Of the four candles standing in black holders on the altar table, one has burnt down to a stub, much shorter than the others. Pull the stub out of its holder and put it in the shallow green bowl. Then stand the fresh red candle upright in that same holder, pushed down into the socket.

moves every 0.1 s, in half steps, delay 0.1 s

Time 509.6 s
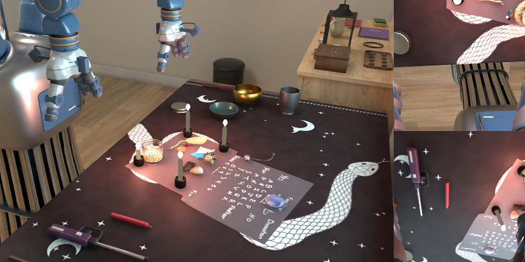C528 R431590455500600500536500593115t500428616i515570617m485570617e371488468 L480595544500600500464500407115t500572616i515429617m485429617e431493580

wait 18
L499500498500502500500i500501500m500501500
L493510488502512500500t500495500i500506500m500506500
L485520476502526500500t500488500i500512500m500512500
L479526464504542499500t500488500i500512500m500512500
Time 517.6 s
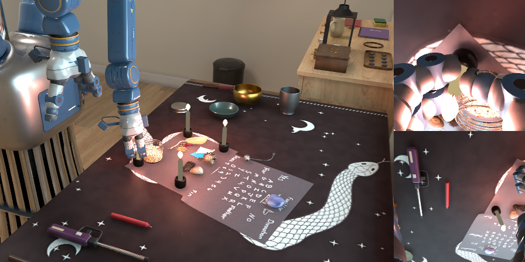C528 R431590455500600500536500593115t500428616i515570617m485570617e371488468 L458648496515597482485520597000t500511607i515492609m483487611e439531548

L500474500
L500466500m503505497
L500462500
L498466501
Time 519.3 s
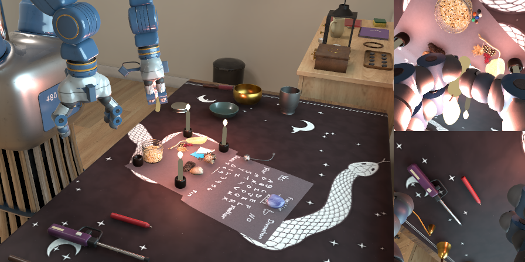C528 R442603448499600500589500545076t500450616i515548617m485548617e387499467 L475613518515597482486521597000t500511607i515492609m483488611e444508583

R522524485499562498500t500513493i500487493m500487493 L574488597e515510586
R522522485498562500500t500512494i500488494m500488494 L574496597e516520582
R522522487500564500500t500512497i500488497m500488497 L576502598
R522524487500564500500t500511498i500489498m500489498 L574512597
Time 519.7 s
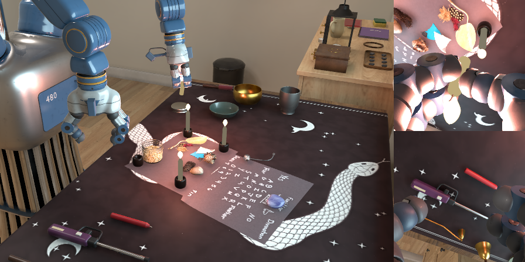C528 R447608444500600500600500499048t500464609i515534610m485534610e394504469 L491611540515597482485521597000t500511607i515492609m483488611e447512601

R522524487500562500500t500506499i500494499m500494499 L573520595
R522524487500562500500t500506499i500494499m500494499 L573528595
R522522487500564500500t500502500i500499500m500499500 L571536592
R520524486498564500500t500504498i500497499m500497499 L568548589m505506497
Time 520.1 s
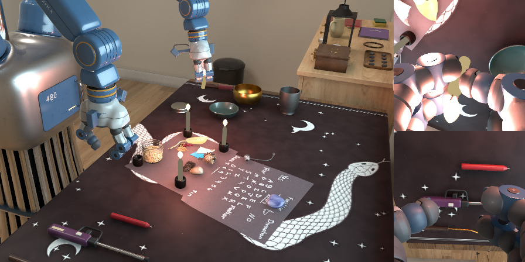C528 R452614441499600500588501453031t500472608i515526609m485526609e401511470 L507616561515597482485521597000t500511607i515492609m483488611e450522613

R520524486498562500500t500502500i500498500m500498500 L563560582
R520526486500562498500t500503498i500498499m500498499 L551572565
R522526487500562498500t500507497i500495498m500495498 L536576547
R520528486500562500500t500501500i500499500m500499500 L520566527
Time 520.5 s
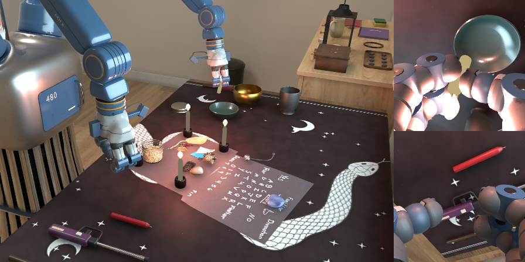C528 R456619438500600500556500417027t500475607i515524609m485524609e406518472 L520631577514597481485521597000t500511607i515492609m484488612e454539617

R520530486500564500500t500503499i500497499m500497499 L507550512
R522532487500564500500t500498502i500500501m500500501 L501528504
R522534487498562500500t500501500
R520540486498562500500t500498501
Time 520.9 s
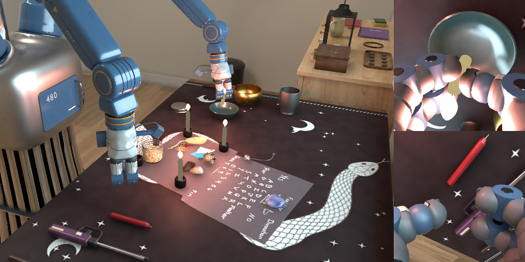C528 R461626435500600500511500401022t500477606i515522608m485522608e412528473 L522640580515597482485521597000t500511607i515492609m484488612e455545616

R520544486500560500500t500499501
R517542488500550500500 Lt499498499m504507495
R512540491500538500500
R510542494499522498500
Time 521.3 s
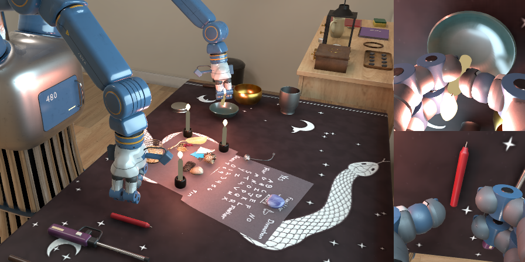C528 R466635432499600500470500404024t500476607i515522609m485522609e415541473 L522640580515597482485520597000t500512607i515492609m484488612e455544616

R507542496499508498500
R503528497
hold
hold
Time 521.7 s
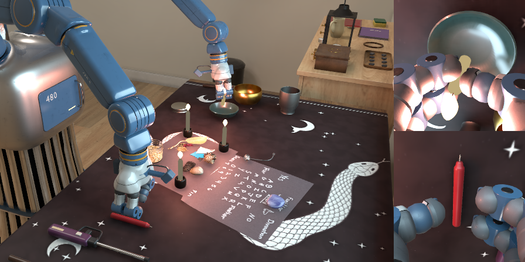C528 R467643432500600500464500407024t500476608i515522609m485522609e415548472 L522640580515597482485520597000t500512608i515492609m484488611e455544616

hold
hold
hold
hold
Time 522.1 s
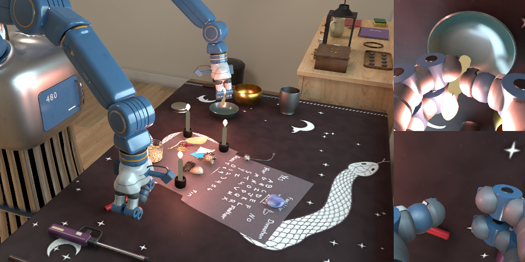C528 R467643432500600500464500407024t500476608i515522609m485522609e415547472 L522640580515597482485520597000t500512608i515492609m484488611e455544616

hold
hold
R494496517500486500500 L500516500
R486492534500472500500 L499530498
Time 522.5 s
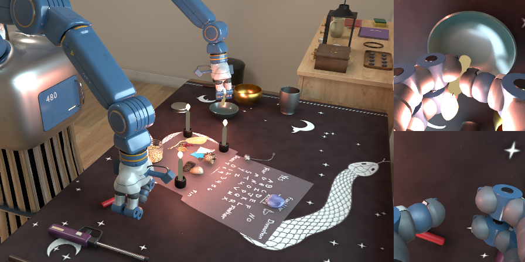C528 R467643432500600500465500406024t500476608i515522609m485522609e415546473 L522640580515597482485520597000t500512608i515492609m484488611e455546616

R483486545500456500500 L498534500
R480482551500442500500 L500528500
R481480549500436500500 L500520500
R481482547500434502500 L498514500
